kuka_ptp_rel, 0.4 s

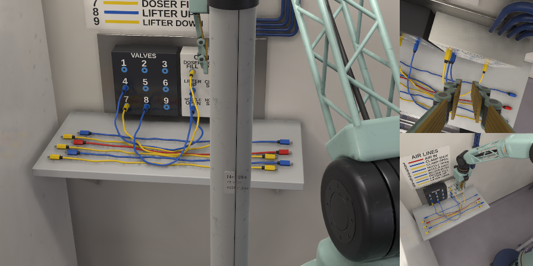R joints -21 42 87 -2 46 14, 866 312 231, 10 1 -100, 14 -99 0, 22. Torso joints 244. Camera -681 174 856, 87 10 -48, 11 -99 -1

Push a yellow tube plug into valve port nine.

PTP_REL {A1 -5.34, A2 2.62, A3 -5.79, A4 1.40, A5 3.71, A6 -10.38}
